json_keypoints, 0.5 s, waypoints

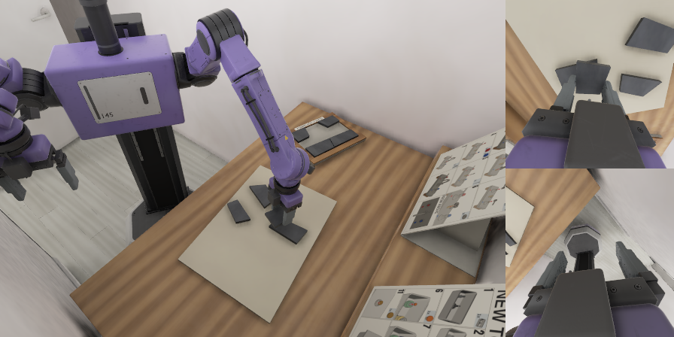R 446 -155 1073, 0 0 -100, 0 -100 0, 94. L 520 379 856, 1 0 -100, -98 -20 -1, 50. Base. Camera 953 143 1564, -65 21 -73, 30 95 2
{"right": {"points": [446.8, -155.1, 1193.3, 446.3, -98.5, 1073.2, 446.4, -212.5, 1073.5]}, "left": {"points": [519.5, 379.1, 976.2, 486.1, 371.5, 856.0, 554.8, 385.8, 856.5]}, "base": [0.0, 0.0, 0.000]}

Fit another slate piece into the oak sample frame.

{"right": {"points": [446.6, -155.0, 1193.4, 446.1, -98.3, 1073.2, 446.2, -212.3, 1073.6]}, "left": {"points": [370.7, 539.2, 975.8, 350.6, 517.8, 855.7, 391.3, 562.0, 856.0]}, "base": [0.1, 0.0, -0.001]}
